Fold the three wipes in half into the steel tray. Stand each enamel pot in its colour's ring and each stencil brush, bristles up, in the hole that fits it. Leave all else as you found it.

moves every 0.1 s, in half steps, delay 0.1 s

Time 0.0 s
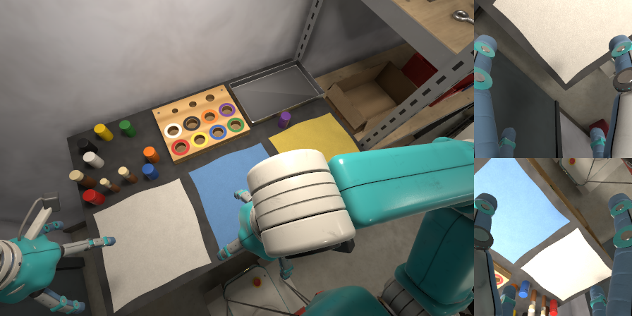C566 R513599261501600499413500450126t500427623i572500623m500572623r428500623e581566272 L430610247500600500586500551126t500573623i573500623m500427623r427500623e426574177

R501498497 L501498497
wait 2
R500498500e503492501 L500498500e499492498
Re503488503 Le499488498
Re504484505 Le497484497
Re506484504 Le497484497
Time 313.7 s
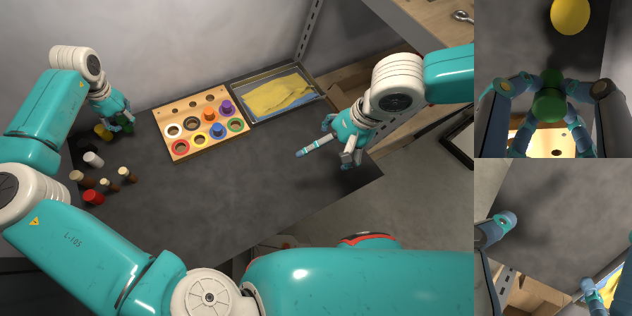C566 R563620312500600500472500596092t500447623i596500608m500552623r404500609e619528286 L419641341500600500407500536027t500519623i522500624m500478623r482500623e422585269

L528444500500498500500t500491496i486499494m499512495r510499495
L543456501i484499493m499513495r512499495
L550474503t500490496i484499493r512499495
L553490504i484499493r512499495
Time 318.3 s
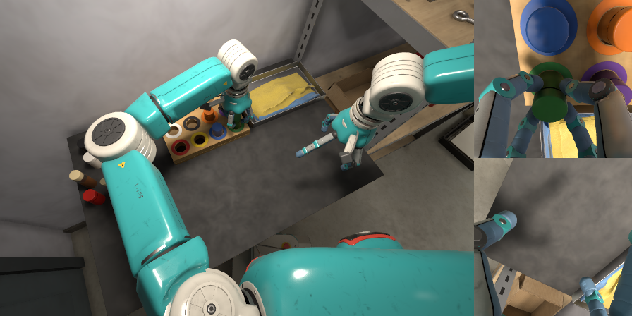C566 R563620312500600500472500596092t500447623i596500608m500552623r404500609e619528286 L502646347500600500405500532027t500518623i522500623m500478623r482500623e450596298

L499506498i488497495m498511496r509497496
L499504498i489497496m498511496r509497496
L501504497i489497496m498511496r509497496
L501502497i489497496m498511496r509497496
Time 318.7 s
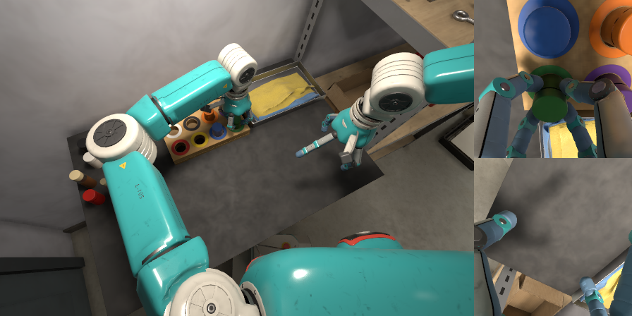C566 R563620312500600500472500596092t500447623i596500608m500552623r404500609e619528286 L502648347500600500405500532027t500518623i522500624m500478623r482500623e450597298

L499500498i488497495m498511496r509497496
L500500500i488497495m498511496r509497496
L500500500i488497495m498511496r509497496
L501500497i488497495m498511496r509497496
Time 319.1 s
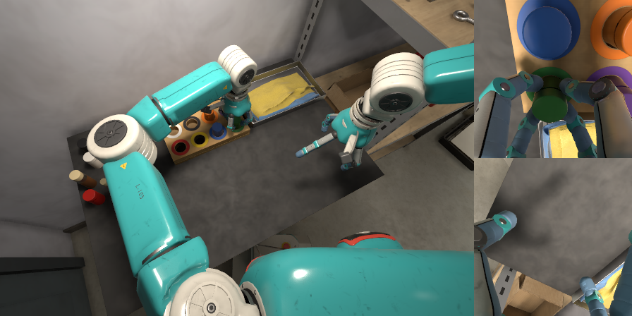C566 R563620312500600500472500596092t500447623i596500608m500552623r404500609e619528286 L502649348500600500405500532027t500518623i522500624m500478623r482500623e450597298

L501500497i488497495m498511496r509497496
Li488497495m498511496r509497496
L499496498t500492496i487497494m498512495r510497495
Li486497494m498512495r511497495
Li486497494m498512495r511497495
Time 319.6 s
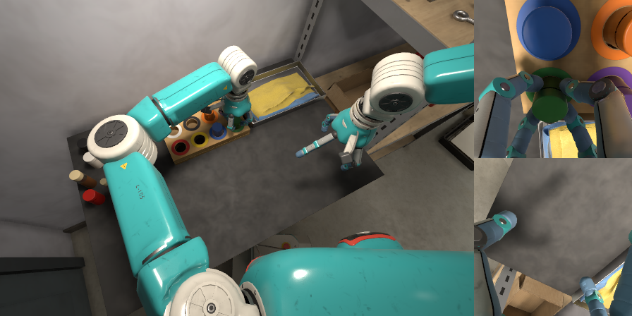C566 R563620312500600500472500596092t500447623i596500608m500552623r404500609e619528286 L502649347500600500405500532026t500518623i522500623m500478623r482500623e450597298

Li487497494m498512495r511497495
Li487497494m498512495r511497495
Li487496494m498512495r511497495
Li488497495m498511496r510497496
Lt500497498i494498498m499505498r505499498
Lt500501500i501500500m500499500r499500500
Lt500502500i502500500m500498500r498500500
Lt500503500i503500500m500497500r497500500
Lt500504500i503500500m500496500r496500500
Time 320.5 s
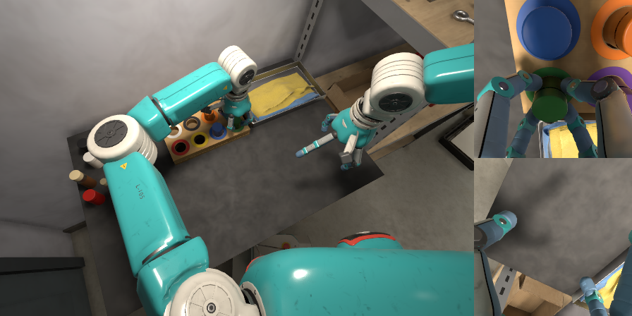C566 R563620312500600500472500596092t500447623i596500608m500552623r404500609e619528286 L502649347500600500405500532030t500520623i524500624m500476623r480500623e450597298

Lt500509500i508500500m500492500r491500500
Lt500508500i505500500m500495500r491500500
hold
hold
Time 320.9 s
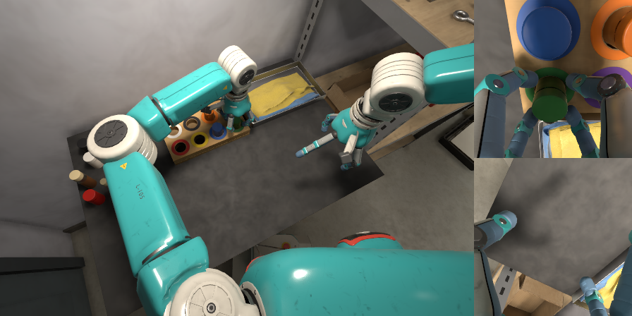C566 R563620312500600500472500596092t500447623i596500608m500552623r404500609e619528286 L502649347500600500405500532045t500529623i530500624m500470623r472500623e450597298

hold
hold
L501486497
L501470497
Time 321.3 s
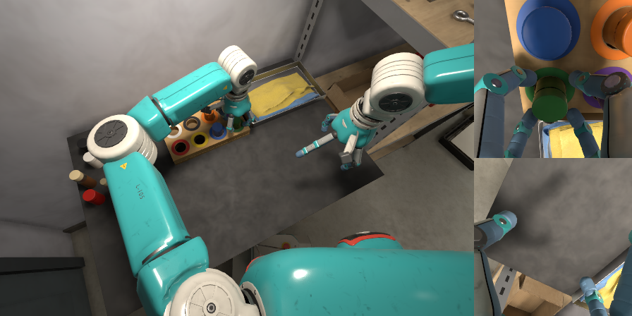C566 R563620312500600500472500596092t500447623i596500608m500552623r404500609e619528286 L502647347500600500405500532046t500530623i530500624m500470623r470500623e450597298

L499454498
L495446498
L472446493501498502500
L448454487500496500500
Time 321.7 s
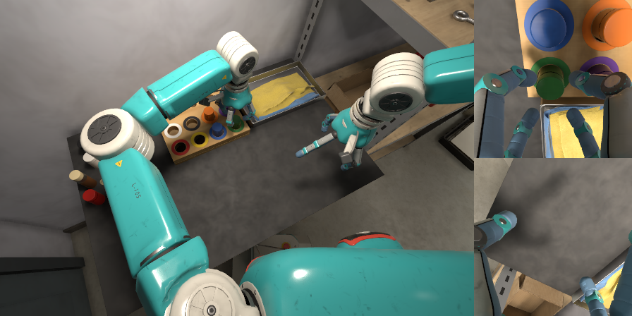C566 R563620312500600500472500596092t500447623i596500608m500552623r404500609e619528286 L500638347500600500405500531046t500530623i530500624m500470623r470500623e448592297

L437470485500494500500
L432490485
L430498484500498500500
L427498482500496500500
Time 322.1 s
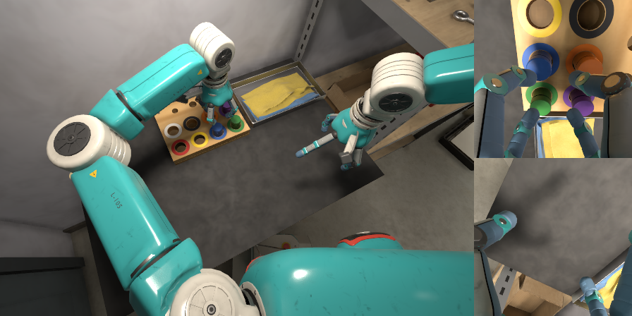C566 R563620312500600500472500596092t500447623i596500608m500552623r404500609e619528286 L485634344500600500404500528046t500530623i530500624m500470623r470500623e438589290

L427498482
L425496483500496500500
L423498482
L420498481500498500500
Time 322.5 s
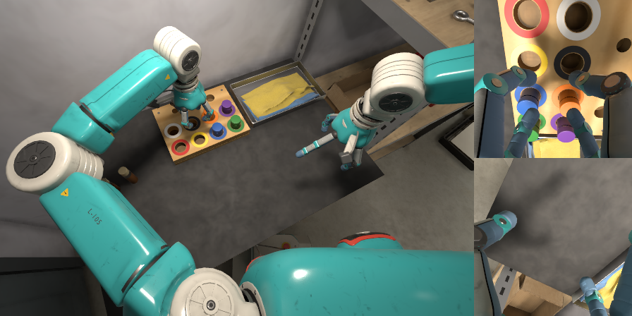C566 R563620312500600500472500596092t500447623i596500608m500552623r404500609e619528286 L468634340500600500403500526046t500530623i530500624m500470623r470500623e429587280

L418498481500496500500
L417498484
L418498481500496500500
L418498481
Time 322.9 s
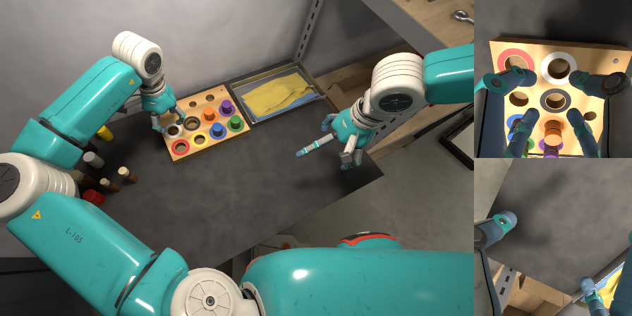C566 R563620312500600500472500596092t500447623i596500608m500552623r404500609e619528286 L450634337500600500403500523046t500530623i530500624m500470623r470500623e423584270

L416496482500496500500
L416498482
L418498481501498502500
L418498481501496502500
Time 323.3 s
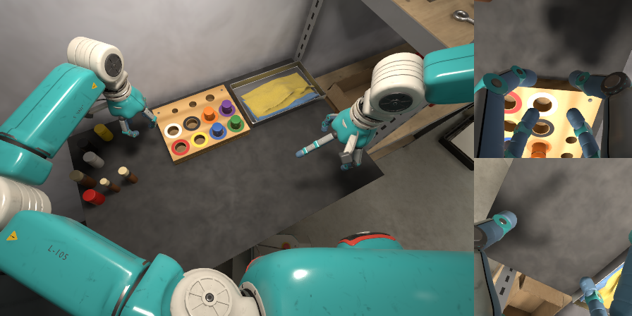C566 R563620312500600500472500596092t500447623i596500608m500552623r404500609e619528286 L432634333500600500402500521046t500530623i530500624m500470623r470500623e419581262

L418498481
L421498483500496500500
L423498482
L423500482500498500500
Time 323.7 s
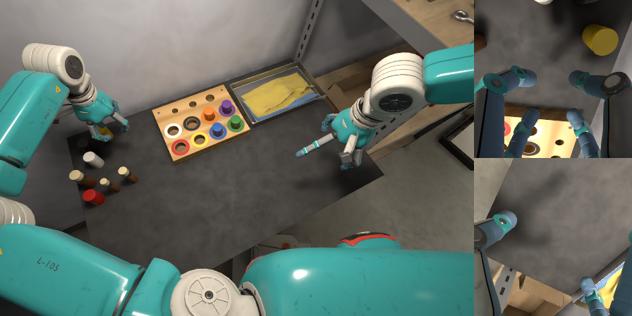C566 R563620312500600500472500596092t500447623i596500608m500552623r404500609e619528286 L414634329500600500402500518046t500530623i530500624m500470623r470500623e417579257

L425498483500496500500
L430500485
L439510486501496502500
L451518488
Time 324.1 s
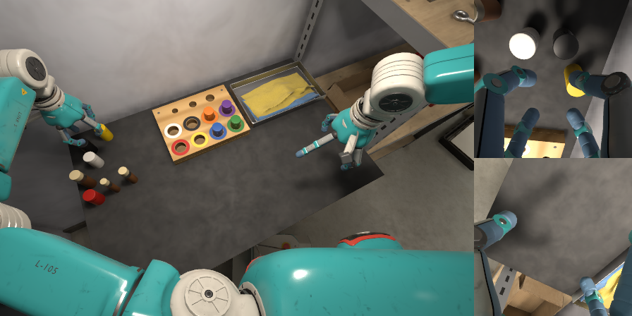C566 R563620312500600500472500596092t500447623i596500608m500552623r404500609e619528286 L399636326500600500401500516046t500530623i530500624m500470623r470500623e417579256

L462520491500498500500
L474518493500498500500
L488510496
hold
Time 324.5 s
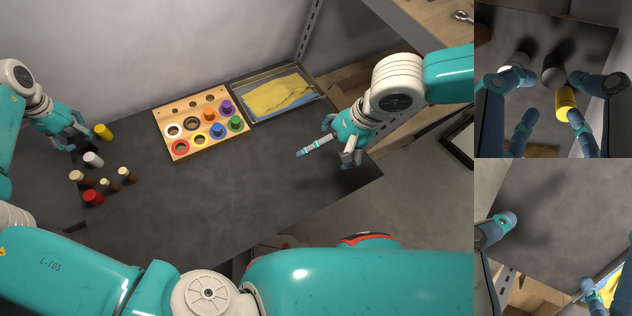C566 R563620312500600500472500596092t500447623i596500608m500552623r404500609e619528286 L393640325500600500401500515046t500530623i530500624m500470623r470500623e417581257

hold
L500502500
L499508498500498500500
L499514498500496500500
L499520498500496500500
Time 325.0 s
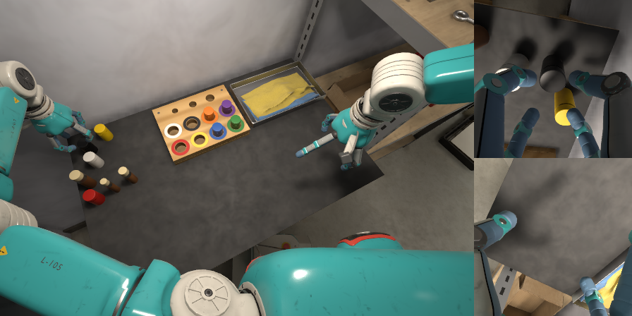C566 R563620312500600500472500596092t500447623i596500608m500552623r404500609e619528286 L393641325500600500401500514046t500530623i530500624m500470623r470500623e417582257

L499524498
L499528498500498500500
L500526500
L500522500
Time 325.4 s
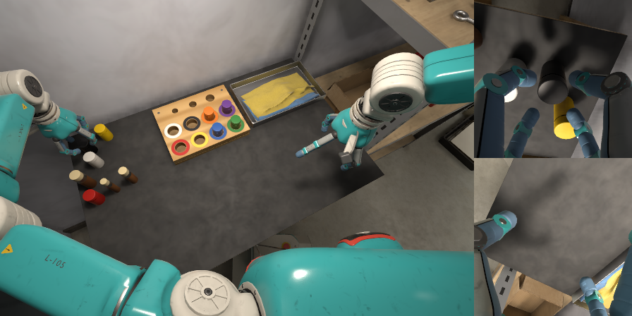C566 R563620312500600500472500596092t500447623i596500608m500552623r404500609e619528286 L392647325500600500401500512046t500530623i530500624m500470623r470500623e417585258

L499516498
L501510497
L502504499
hold
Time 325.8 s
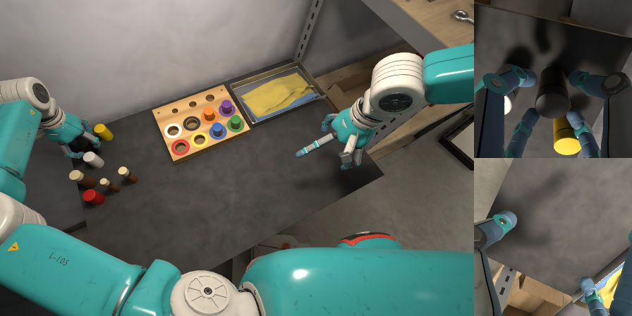C566 R563620312500600500472500596092t500447623i596500608m500552623r404500609e619528286 L392651325500600500401500512046t500530623i530500624m500470623r470500623e417586258

hold
hold
Lt500495500i494500500m500505500r505500500
hold
Lt500495500i494500500m500505500
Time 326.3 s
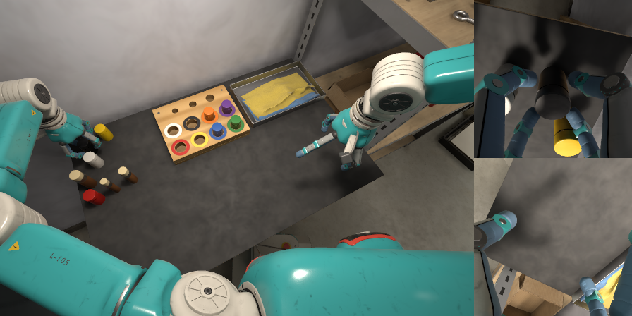C566 R563620312500600500472500596092t500447623i596500608m500552623r404500609e619528286 L392651325500600500401500512040t500526623i527500624m500473623r473500623e417586258

Lt500495500i494500499m500505500r505500500
Lt500495500i494500499m500505500r505500500
Lt500495500i494500500m500505500r505500500
Lt500495500i495500500m500505500r505500500
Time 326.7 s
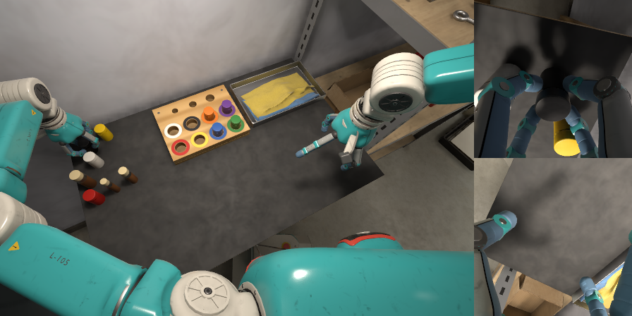C566 R563620312500600500472500596092t500447623i596500608m500552623r404500609e619528286 L392651325500600500401500512030t500521623i521500623m500478623r478500623e417586258

Lt500499500i500500499m500501500r505500500
Lt500496498i495500497m500505498r505500498
Lt500493496i489500495m500510495r509500495
hold
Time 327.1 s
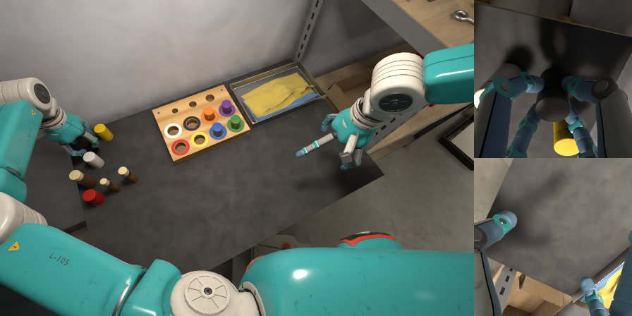C566 R563620312500600500472500596092t500447623i596500608m500552623r404500609e619528286 L392651325500600500401500512027t500520623i521500623m500479623r479500623e417586258

hold
Lr508500497
hold
hold
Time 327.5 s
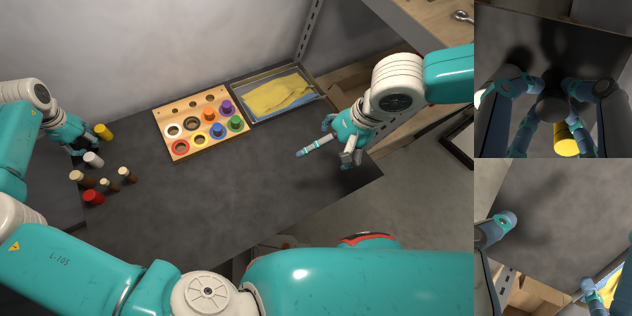C566 R563620312500600500472500596092t500447623i596500608m500552623r404500609e619528286 L392651325500600500401500512027t500520623i520500623m500479623r479500623e417586258

L499484498
L499470498
L499454498
L501446497
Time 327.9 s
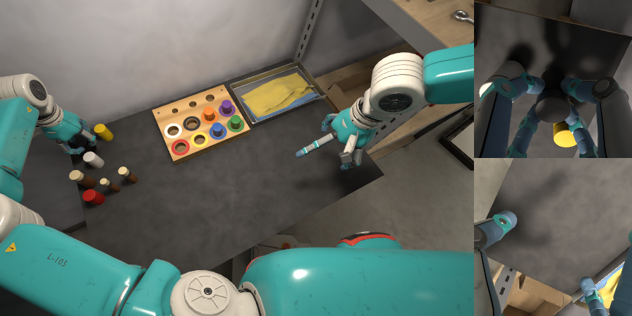C566 R563620312500600500472500596092t500447623i596500608m500552623r404500609e619528286 L392646325500600500401500512027t500520623i520500623m500479623r479500623e417584257

L501444497t500493497i489500496m500511496r510500496
L506450500t500492497i488500495m500512495r511500496
L528460507500504500500t500491496i487500494m500513494r512500495
L550472513500506500500
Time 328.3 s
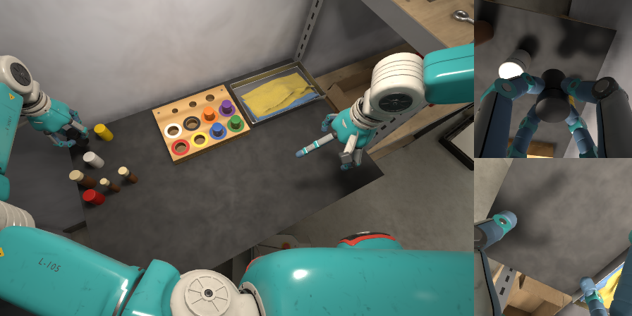C566 R563620312500600500472500596092t500447623i596500608m500552623r404500609e619528286 L395636325500600500401500513027t500520623i520500623m500480623r480500623e417580257

L559484516500506500500r512500495
L562492517500506500500
L562496517t500492497i489500496m500511496r510500496
L562496517500504500500t500494498i491500497m500509497r508500497
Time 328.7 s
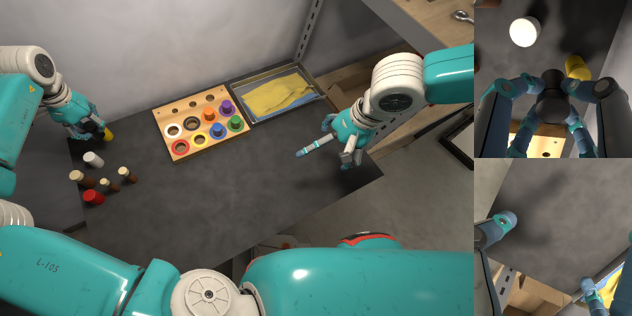C566 R563620312500600500472500596092t500447623i596500608m500552623r404500609e619528286 L408634329499600500401500517026t500520623i520500623m500480623r480500623e418579258

L565496519500506500500
L565498519
L564498517501504497500i490500496
L566498516501506497500
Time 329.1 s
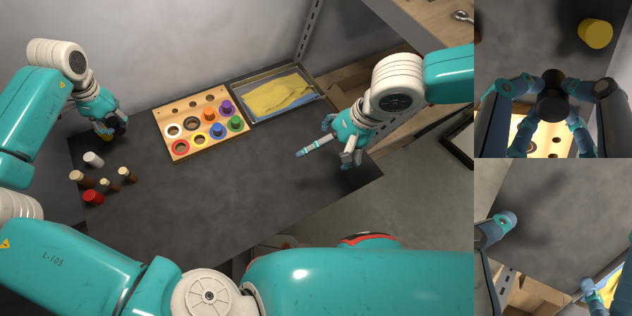C566 R563620312500600500472500596092t500447623i596500608m500552623r404500609e619528286 L424634334500600500402500521027t500520623i520500623m500479623r480500623e419581262

L566496516500506500500
L566496518
L565496519500504500500
L565498519500506500500
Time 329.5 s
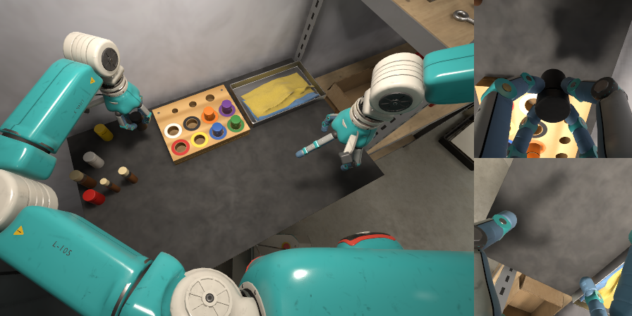C566 R563620312500600500472500596092t500447623i596500608m500552623r404500609e619528286 L437634338500600500403500524027t500520623i520500623m500479623r480500623e422583268

L562498517500506500500
L562498517
L559498516500504500500
L559498514500506500500e521504533
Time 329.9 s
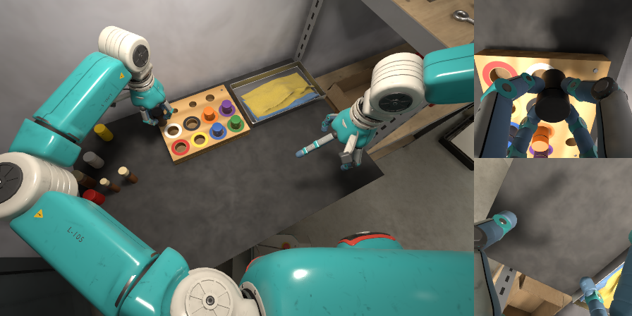C566 R563620312500600500472500596092t500447623i596500608m500552623r404500609e619528286 L451634342500600500404500527027t500520623i520500623m500479623r480500623e426586275

L557498515500506500500e523502532
L554500514502504499500
L547512512501504497500
L538524509
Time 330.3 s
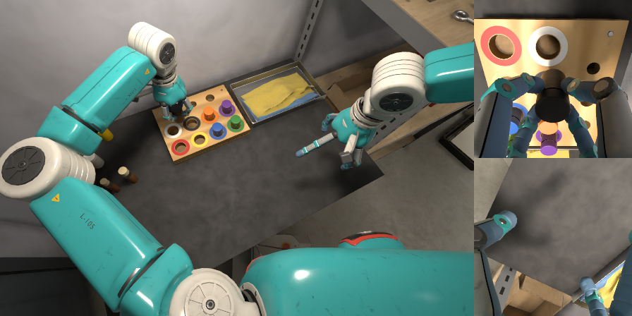C566 R563620312500600500472500596092t500447623i596500608m500552623r404500609e619527286 L463636345500600500405500531027t500520623i520500623m500479623r480500623e430588281

L526522507500502500500
L518516504
L511508500
hold
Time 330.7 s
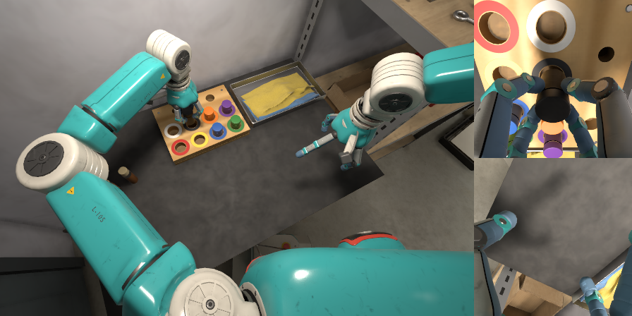C566 R563620312500600500472500596092t500447623i596500608m500552623r404500609e619527286 L467640347500600500405500532027t500520623i520500623m500479623r480500623e433590284

hold
L499496498
hold
L499500498
L501504497
L502506499m501509496
